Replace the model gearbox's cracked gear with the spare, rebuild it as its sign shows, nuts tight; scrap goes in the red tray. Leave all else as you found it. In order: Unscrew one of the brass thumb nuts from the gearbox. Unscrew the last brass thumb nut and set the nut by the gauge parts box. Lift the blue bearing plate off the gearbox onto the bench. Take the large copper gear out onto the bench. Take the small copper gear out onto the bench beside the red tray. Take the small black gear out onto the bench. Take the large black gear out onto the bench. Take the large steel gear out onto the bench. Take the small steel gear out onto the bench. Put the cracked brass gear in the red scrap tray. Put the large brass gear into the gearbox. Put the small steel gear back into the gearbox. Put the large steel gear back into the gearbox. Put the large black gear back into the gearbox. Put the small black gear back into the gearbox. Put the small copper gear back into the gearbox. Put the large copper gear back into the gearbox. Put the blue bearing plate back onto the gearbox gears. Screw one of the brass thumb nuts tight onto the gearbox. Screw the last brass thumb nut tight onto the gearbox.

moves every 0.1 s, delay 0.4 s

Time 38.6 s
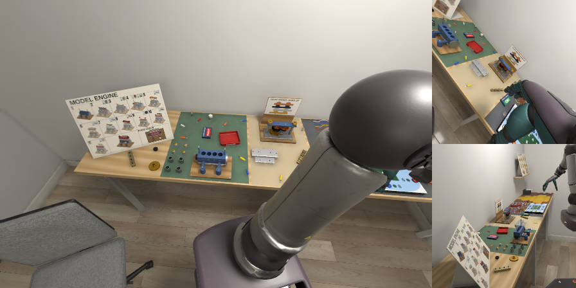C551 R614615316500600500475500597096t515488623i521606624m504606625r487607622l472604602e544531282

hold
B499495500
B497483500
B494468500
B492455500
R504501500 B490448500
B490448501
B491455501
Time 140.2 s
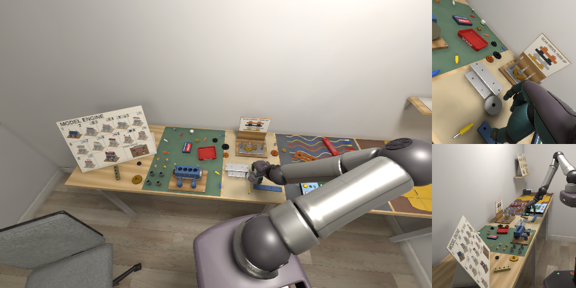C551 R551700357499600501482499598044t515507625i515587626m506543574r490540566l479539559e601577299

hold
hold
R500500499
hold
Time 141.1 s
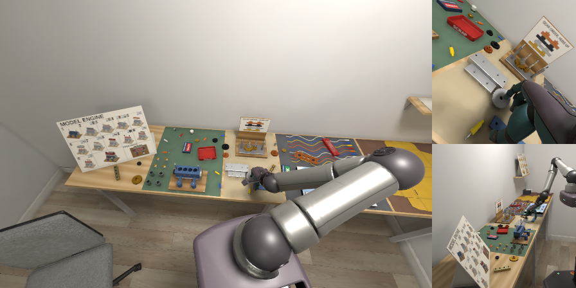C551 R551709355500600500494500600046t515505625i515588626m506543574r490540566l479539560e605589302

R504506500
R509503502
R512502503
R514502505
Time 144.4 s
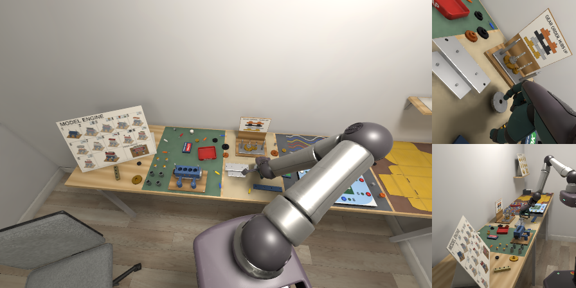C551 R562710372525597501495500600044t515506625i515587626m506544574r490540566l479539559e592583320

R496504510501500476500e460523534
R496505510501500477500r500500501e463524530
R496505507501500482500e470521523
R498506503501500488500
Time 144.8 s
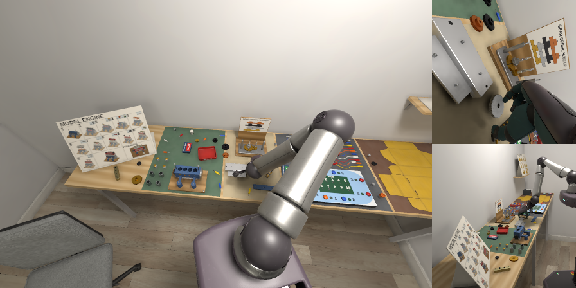C551 R561711375550587503495500600035t515513625i515581626m506543572r490540564l479539558e579586334

R499506500
R500507499500500496500
R499507499500500497500
R499507499500500497500t500503500i500497500
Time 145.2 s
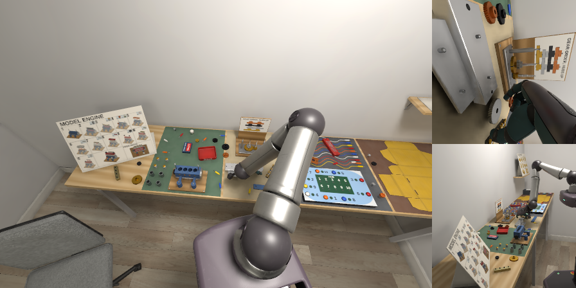C551 R561712379569572503495500600044t515506625i515587626m506543574r490540566l479539560e567593344

R500505499501500498500
hold
Rt500503500i500497500
hold
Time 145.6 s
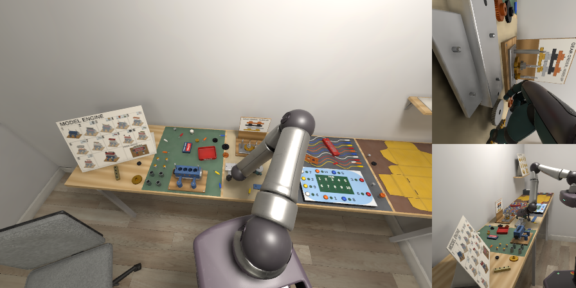C551 R561714379574567504495500600044t515506625i515587626m506543574r490540566l479539560e564597346

Ri500497500
Rt500503500i500496500
Ri500496500
Rt500503500i500495500
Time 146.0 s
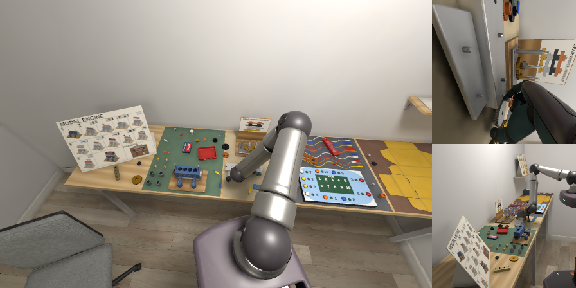C551 R561715379575566504495500600038t515510625i515583626m506543574r490540566l479539560e563599347

Rt500503500i500495500
Rt500504500i500499500
R500497499t500502499i500497499
R500493499t500506499i500492499m500500498r500500498l500500499
R500489500499500504500t500509499i501488498m500500497r500500497l501500497
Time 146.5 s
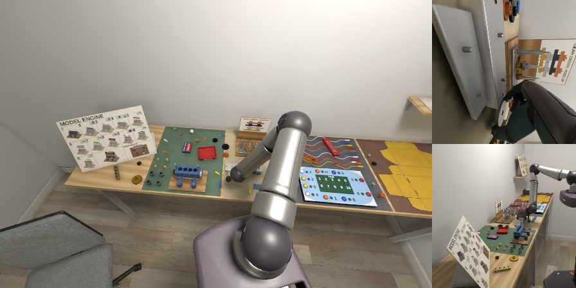C551 R561715379575566504495500600032t515514625i515578626m506543574r490540566l479539560e563599347

R500486500499500511500m500500497r500500497
R500484500499500517500t500512499i501489499m500500497r500500497l501500497
R501483500499500521500m500500497r500500497e535469471
R501486500499500523500m500500497r500500497l500500498e537472468
R501490500499500524500i501489498m500500497r500500497l500500498
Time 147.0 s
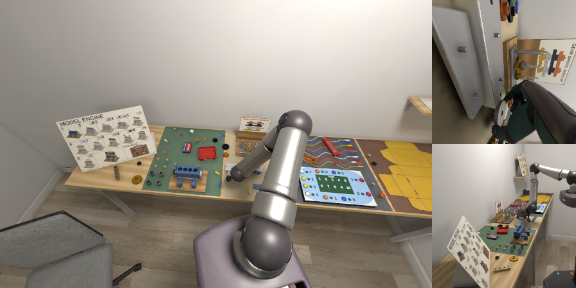C551 R561714379574567504495500600031t515514624i515576625m506543572r490540564l479539558e563597347

R501493500499500524500
R501495501499500523500t500511499m500500497r500501497l500501498
R501497500499500523500
R501497501499500523500
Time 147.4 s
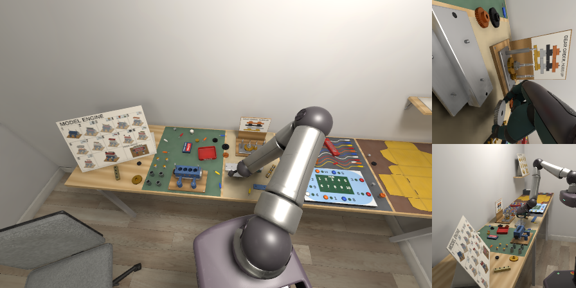C551 R560710379559580503495500600030t515515625i515576626m506543568r490540561l479539555e573588339

R502498500499500524500m500501498r499501499l500501499e535502465
R502498500499500524500
R502498500499500524500
R501498500499500524500m500501499r500501499l500501499
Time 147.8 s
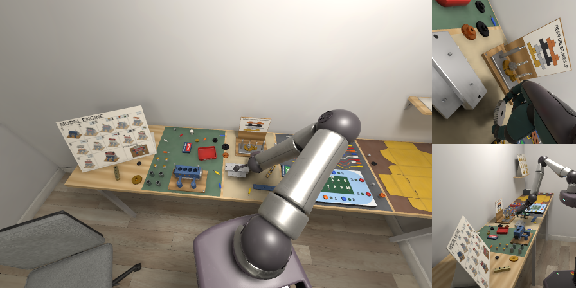C551 R560709380537593502495500600030t515514625i515575626m506544565r491541558l479540553e583583329

R502498501499500523500
R501499500499499523500
R502499500499500523500
R501499500499500524500
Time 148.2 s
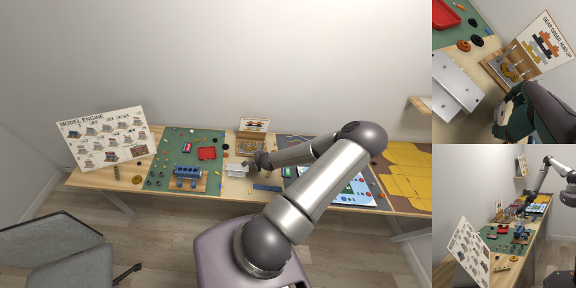C551 R559709380511599500495500600031t515514625i515575626m506545563r490541557l478541552e593584318

R501500500499500524500
R501500500499500524500
R502501500499500523500
R502500501499500523500
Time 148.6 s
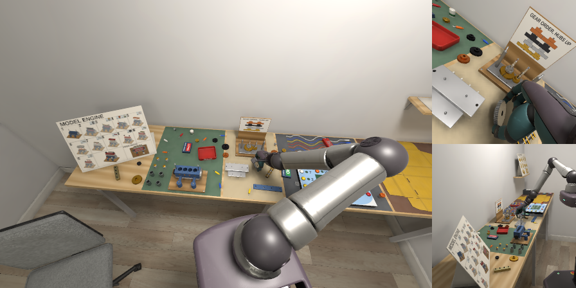C551 R559709381486599499494500600031t515514625i515575626m506545562r490542556l478542551e602589309

R501501500499500523500
R500501500499500524500e508529490
R500501500499500524500
R500502501499500524500
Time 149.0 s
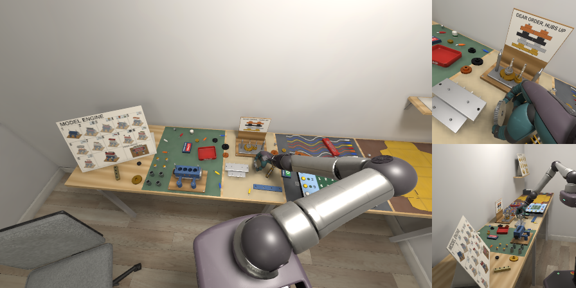C551 R558709381460592498494500600031t515514625i515575626m506545562r490542556l478542551e608598301

R500503500499500519500
R500506500499500512500
R499505499
hold
